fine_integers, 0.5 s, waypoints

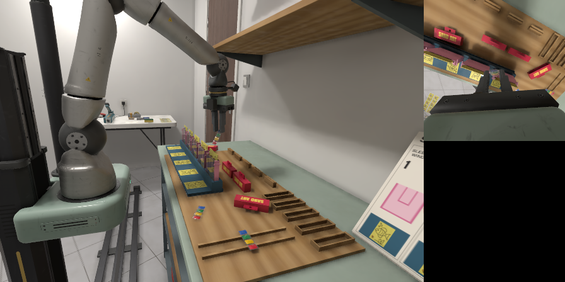R 467 76 205, 7 2 -100, 50 -86 1, 22. Base. Camera 219 -665 364, 28 93 -26, 96 -28 3
46652,7634,20469,-30252,-8175,-1132,2181,0,0,0

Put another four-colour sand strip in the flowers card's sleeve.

41320,19417,22915,-30429,-1522,-7302,1181,-5,-5,-1
